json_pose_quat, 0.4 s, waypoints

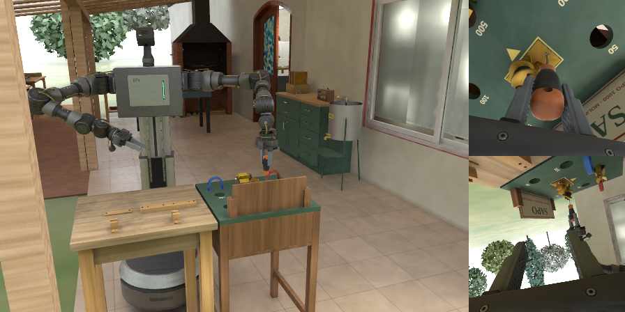R 436 -34 273, 24 88 -42, -96 26 0, 51. L 484 576 179, 0 0 -100, 79 62 0, 32. Base. Camera 2307 185 747, -95 12 -28, 13 99 -1
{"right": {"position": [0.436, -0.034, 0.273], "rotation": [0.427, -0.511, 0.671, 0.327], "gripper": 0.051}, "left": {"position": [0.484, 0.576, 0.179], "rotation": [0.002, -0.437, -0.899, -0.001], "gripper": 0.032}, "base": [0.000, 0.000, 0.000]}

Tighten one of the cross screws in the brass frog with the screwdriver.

{"right": {"position": [0.436, -0.035, 0.273], "rotation": [0.427, -0.510, 0.671, 0.328]}, "left": {"position": [0.485, 0.575, 0.181], "rotation": [0.000, 0.064, -0.998, 0.000], "gripper": 0.000}, "base": [0.000, 0.000, 0.001]}
